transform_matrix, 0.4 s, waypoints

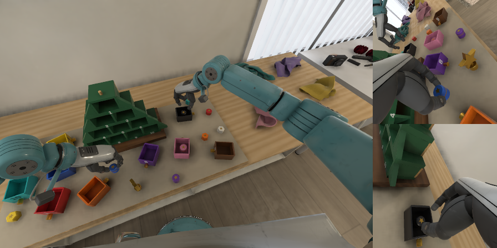R 585 -49 858, 0 0 -100, 58 81 0, 17, tips 15 24 124, 15 70 125, 6 43 74. L 354 212 840, 0 1 -100, -48 88 1, 9, tips 13 -30 123, 19 -64 125, 6 -43 69. Base. Camera 156 -9 1314, 59 -7 -81, -12 -99 0
right matrix: -0.813 0.582 -0.004 0.585 0.582 0.813 0.004 -0.049 0.005 0.000 -1.000 0.858; gripper: 0.017; thumb: 0.015 0.024 0.124; index: 0.015 0.070 0.125; middle: 0.006 0.043 0.074
left matrix: -0.875 -0.484 0.000 0.354 -0.484 0.875 0.009 0.212 -0.004 0.008 -1.000 0.840; gripper: 0.009; thumb: 0.013 -0.030 0.123; index: 0.019 -0.064 0.125; middle: 0.006 -0.043 0.069
base: 0.000 0.000 0.000

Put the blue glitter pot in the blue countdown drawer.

right gripper: 0.018; index: 0.015 0.069 0.125; middle: 0.006 0.044 0.074
left matrix: -0.997 -0.081 -0.006 0.372 -0.081 0.997 0.000 0.316 0.006 0.000 -1.000 0.882; gripper: 0.000; thumb: 0.021 -0.050 0.117; index: 0.019 -0.044 0.117; middle: 0.006 -0.043 0.064
